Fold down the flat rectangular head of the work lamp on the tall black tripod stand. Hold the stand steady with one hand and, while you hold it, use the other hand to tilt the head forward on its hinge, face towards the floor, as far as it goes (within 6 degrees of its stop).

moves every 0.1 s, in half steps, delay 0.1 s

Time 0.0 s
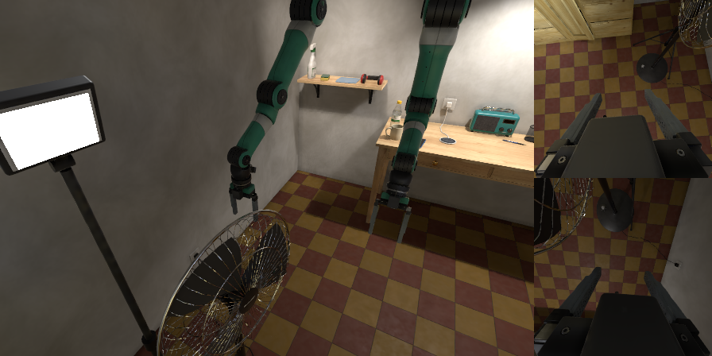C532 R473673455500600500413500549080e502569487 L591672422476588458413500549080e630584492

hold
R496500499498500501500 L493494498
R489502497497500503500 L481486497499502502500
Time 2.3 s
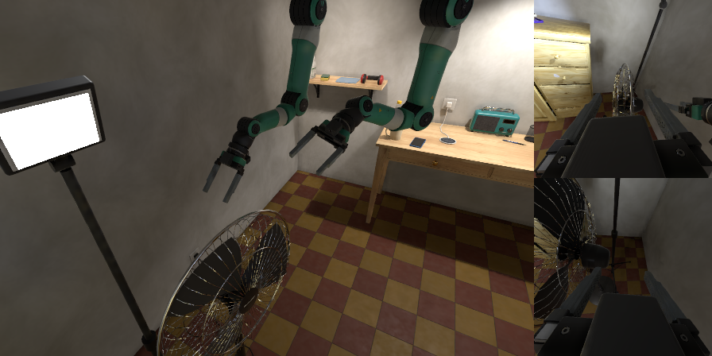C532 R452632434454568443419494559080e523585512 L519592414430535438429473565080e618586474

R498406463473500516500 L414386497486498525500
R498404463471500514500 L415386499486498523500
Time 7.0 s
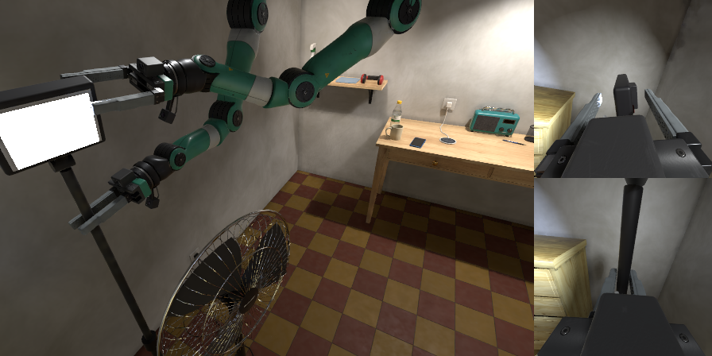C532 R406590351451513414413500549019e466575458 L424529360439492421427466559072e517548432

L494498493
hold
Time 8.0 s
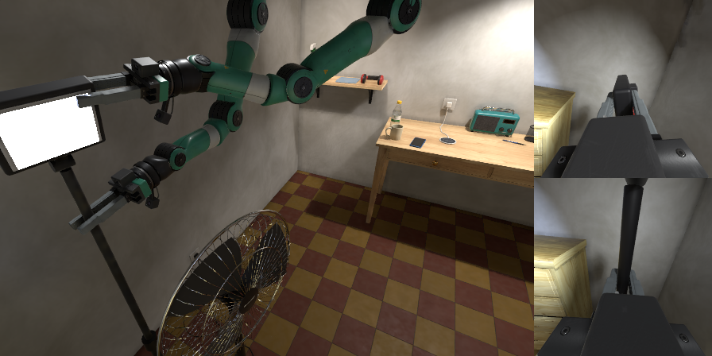C532 R406590351451513414413500549019e466575458 L424529359440493420427466559030e516546432

hold
hold
hold
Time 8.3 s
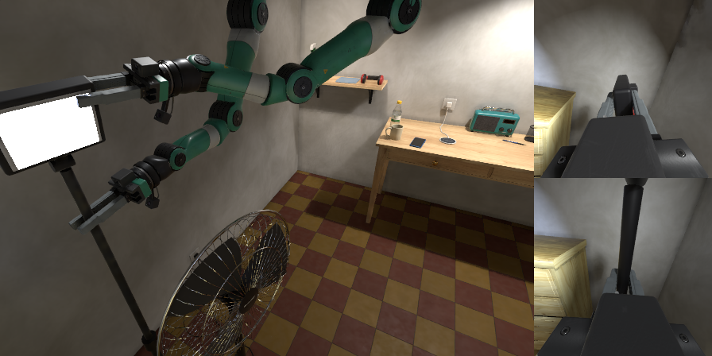C532 R406590351451513414413500549019e466575458 L424529359440493420426466558030e516546432

L501502498501504504500
L507504494506504507500
L511508489510504514500
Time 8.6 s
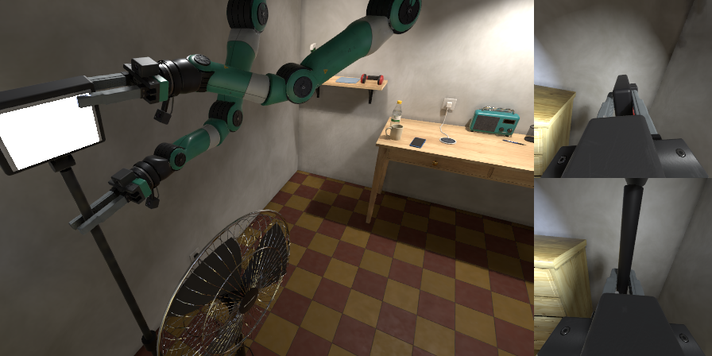C532 R406590351451513414413500549019e466575458 L424529359440493420427465558030e516546432

L516512483516504518500
L521516479520504526500
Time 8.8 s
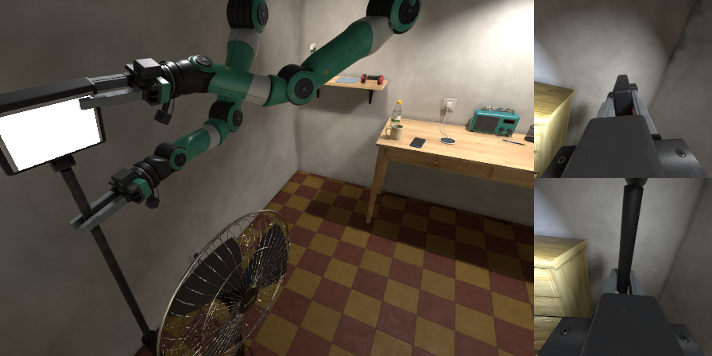C532 R406590351451513414413500549019e466575458 L425530358441493420429458556030e517547431

L526520476525504530500
L526524474526504532500
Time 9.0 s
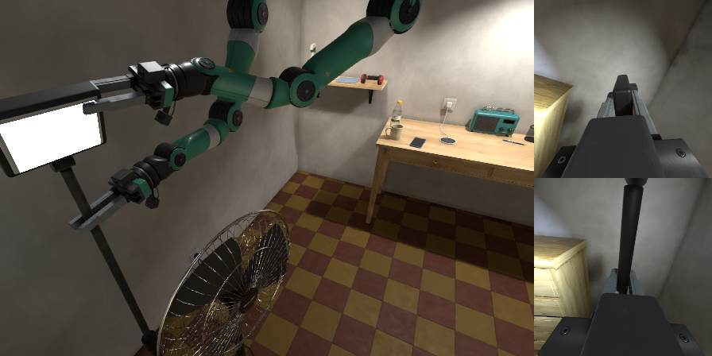C532 R406590351451513414413500549019e466575458 L427531357441494420432451554030e518548431

L525526476526504532500
L519524480522504527500
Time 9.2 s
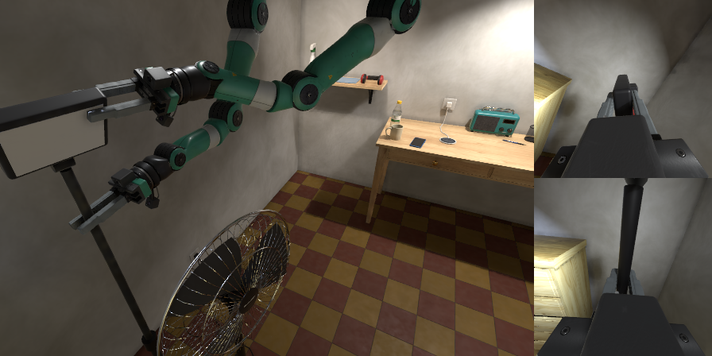C532 R406590351451513414413500549019e466575458 L430534354442495419439438549030e520551430

L516520483519504522500
L511516487513504517500
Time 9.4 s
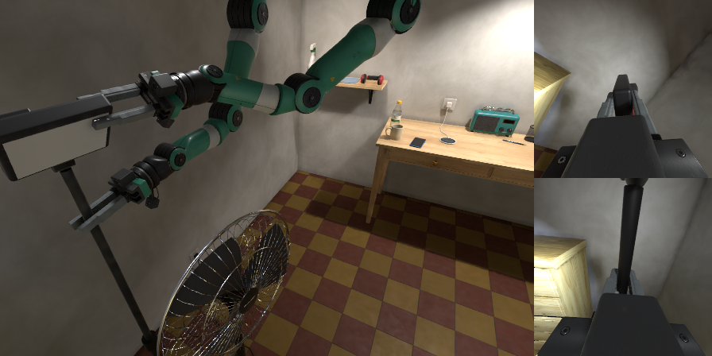C532 R406590351451513414413500549019e466575458 L431535353442495419442432546030e521552430

L507514490510502514500
L504510493507502509500
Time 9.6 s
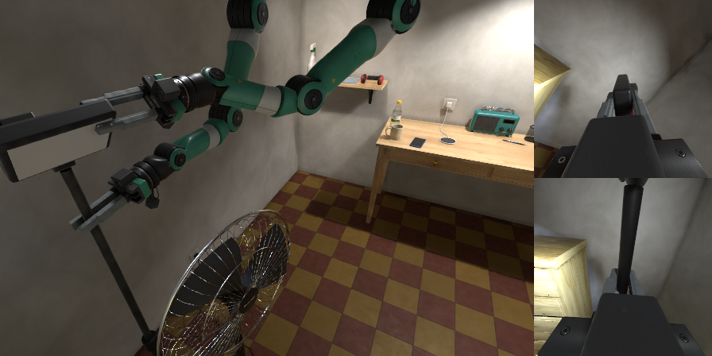C532 R406590351451513414413500549019e466575458 L433536352442495419446428543030e522553429

L502508493506502507500
L503506495504502505500
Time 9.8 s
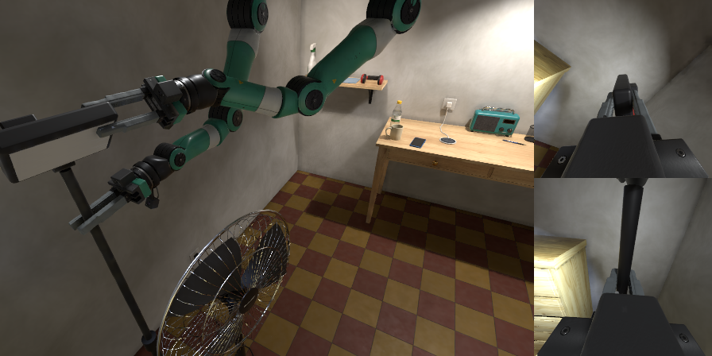C532 R406590351451513414413500549019e466575458 L433537352442496419448425541030e522553429

L503506495504502505500
L501506496504502505500
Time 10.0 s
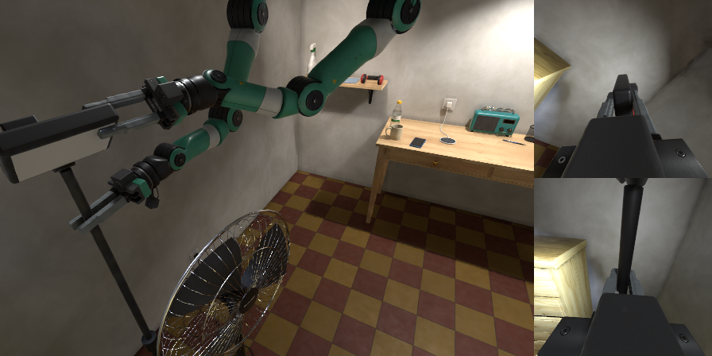C532 R406590351451513414413500549019e466575458 L433538352442496419449424540030e522554429

L500506494
L500506494504502505500
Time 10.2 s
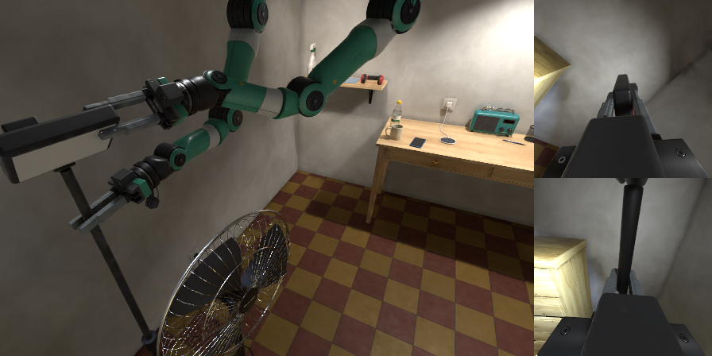C532 R406590351451513414413500549019e466575458 L433538352442496419450423540030e522554429

hold
L503508495
R500500500 L500500500500500500500
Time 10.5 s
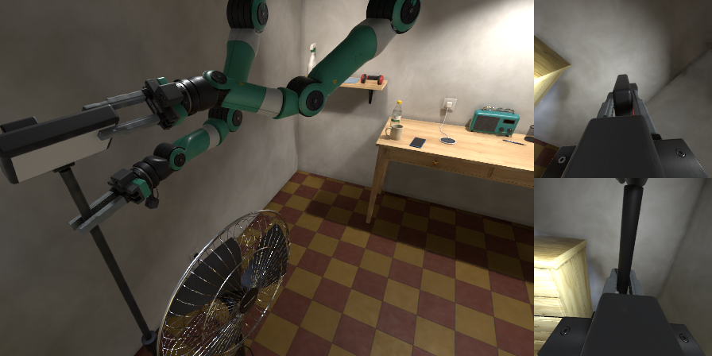C532 R406590351451513414413500549019e466575457 L433538351442496419450423540030e522554429

hold
hold
hold
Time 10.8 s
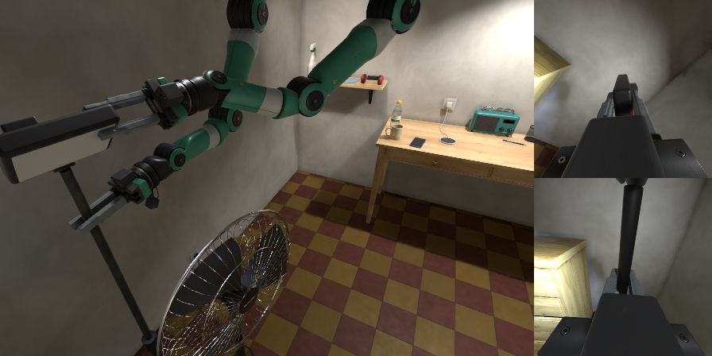C532 R406590351451513414413500549019e466575457 L433538352442496419450423540030e522554429

hold
L500500500500500500520
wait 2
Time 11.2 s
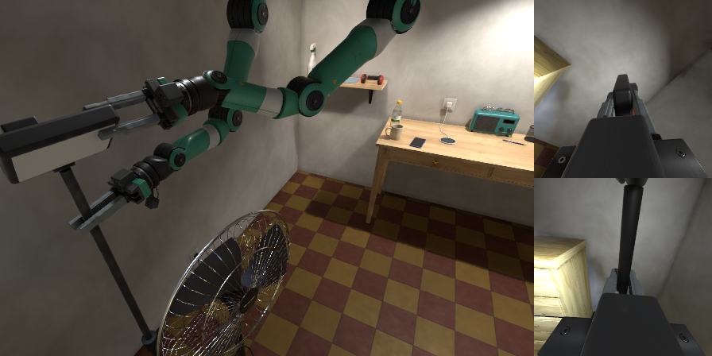C532 R406590351451513414413500549019e466575458 L433538352442496419450423540031e522554429

hold
hold
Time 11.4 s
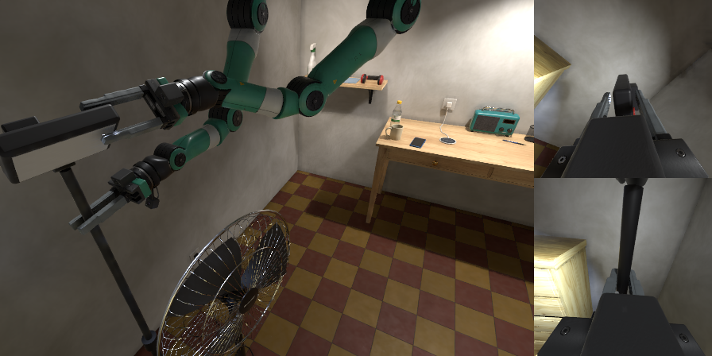C532 R406590351451513414413500549019e466575458 L433538352442496419450423540050e522554429

hold
R499500498500500500540 L500500500500500500530
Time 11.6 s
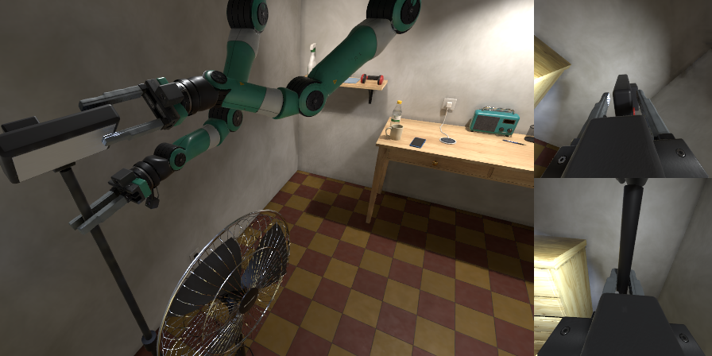C532 R406590351451513414413500549019e466575458 L433538352442496419450423540050e522554429

R499500498500500500540 L504500507
R499500498500500500540 L511500516
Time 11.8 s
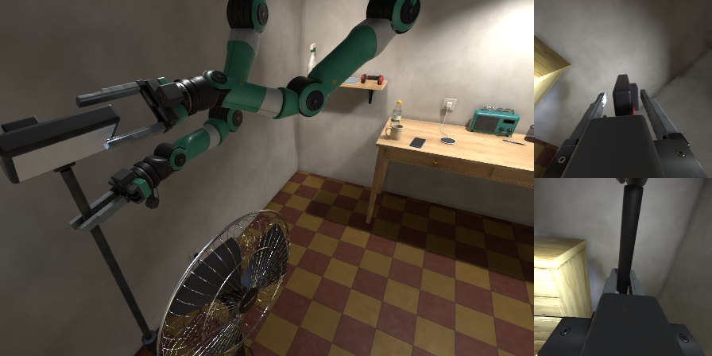C532 R406590351451513414413500549021e466575458 L434538352442496419450423540078e522554429

R499500498500500500540 L527502536
R500500500500500500540 L541502557
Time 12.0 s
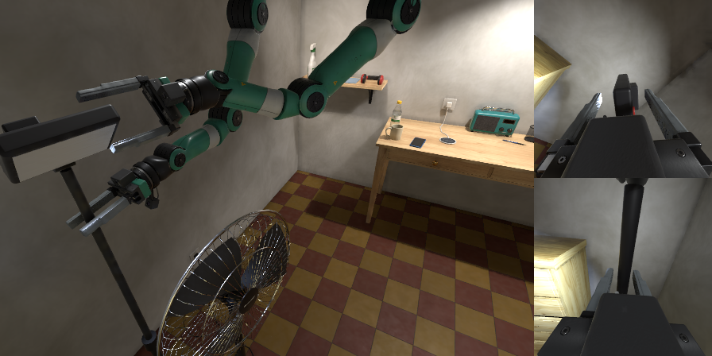C532 R406590351451513414413500549050e466575457 L435538354442496419450423540080e524556430

R504498507500500500530 L557506577
R509498518 L565504590
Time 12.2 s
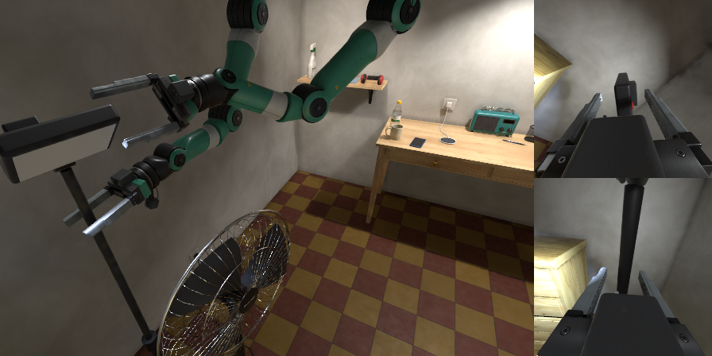C532 R406590351451513414413500549073e466575458 L440538360442496419450423540080e527562434

R522494540 L571506596
R536490563 L571504598
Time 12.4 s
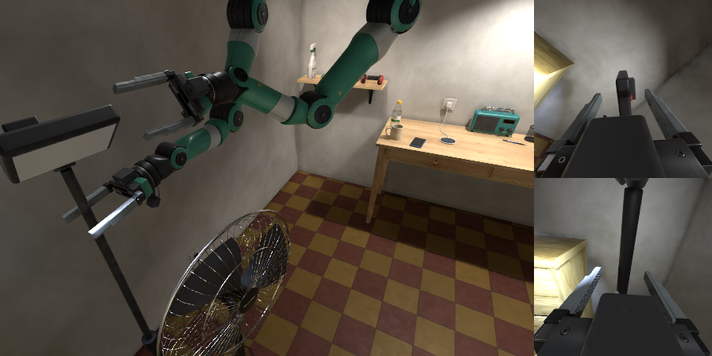C532 R407590353451513414413500549080e466576459 L444539366442496419450423540080e530565436

R549488584 L559502585498500501500
R556486596 L541496563497500503500
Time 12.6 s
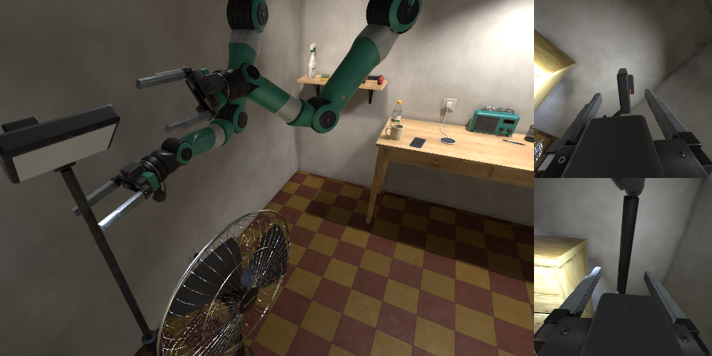C532 R411588360451514414413500549080e471581467 L451539377442496419450423540080e537573443

R558484602 L522496535
R558484602 L509496516
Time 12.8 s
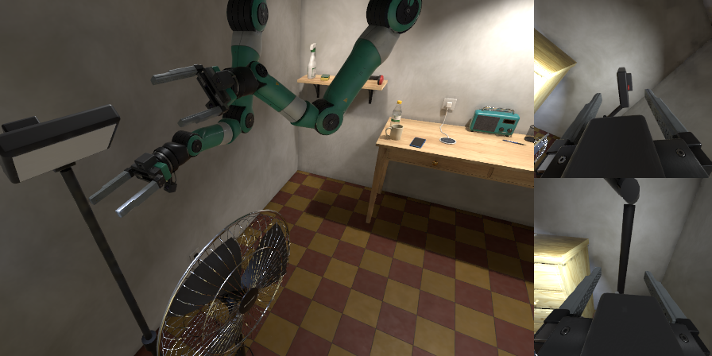C532 R415587367451514414413500549080e474582471 L453539380441495419450423541080e538574445

R549486586
R536490563
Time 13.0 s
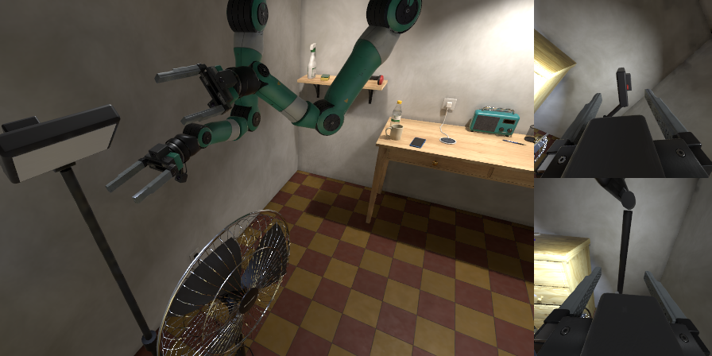C532 R420586376451514414413500549080e479585480 L454539381442495419451423541080e539575446

R520492536
hold
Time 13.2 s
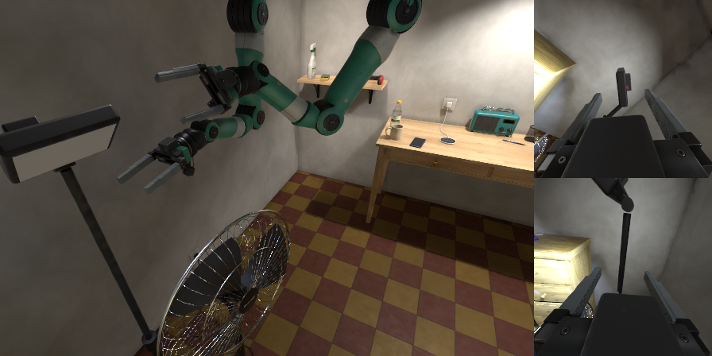C532 R423585382451514414413500549080e483586488 L454539381442494419451423541080e539574446

hold
R500500500
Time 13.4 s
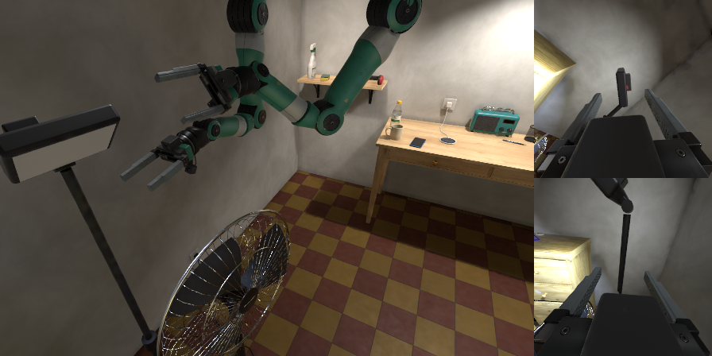C532 R423585382451513414413500549080e483586488 L454539381442494419451423541080e539574446

hold
hold
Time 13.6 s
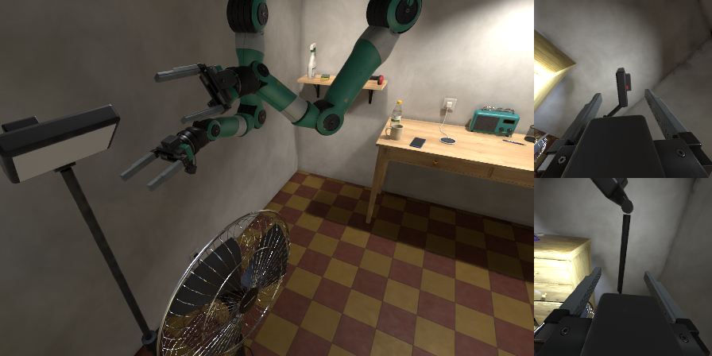C532 R423585382451513414413500549080e483586488 L454539381442494419451423541080e539574446

hold
hold
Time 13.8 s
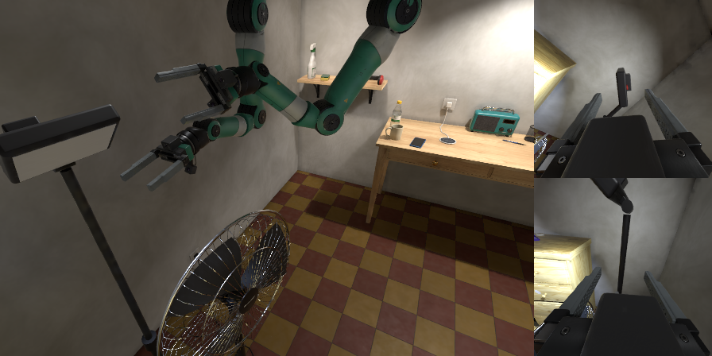C532 R423585382451513414413500549080e483586488 L454539381442494419451423541080e539574446

hold
hold
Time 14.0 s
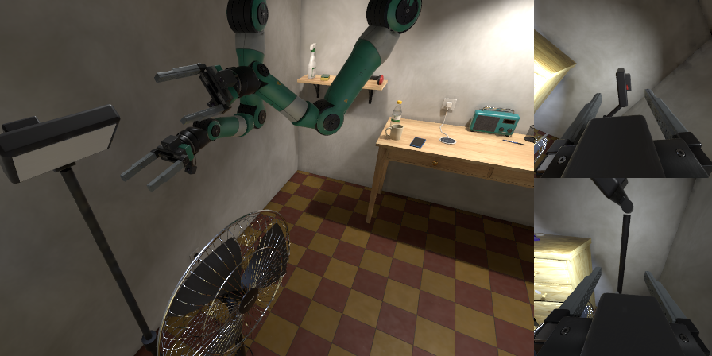C532 R423585382451513414413500549080e483586488 L454539381442494419451423541080e539574446

done
